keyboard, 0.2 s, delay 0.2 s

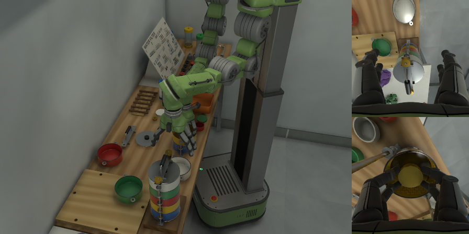R 33 1134 1275, 0 100 0, 61 0 -79, 42, tips 19 -28 147, 18 30 146, -18 31 146, -18 -29 146. L -15 914 953, 0 100 0, 94 0 -35, 126, tips 19 75 147, 18 -74 147, -18 -74 147, -18 74 147. Base. Camera 1224, 0 63 77, 100 1 0

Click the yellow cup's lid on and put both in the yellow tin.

R> r1 w1 z6 thumb 0 -2 0 index 0 2 0 middle 0 3 0 ring 0 -3 0
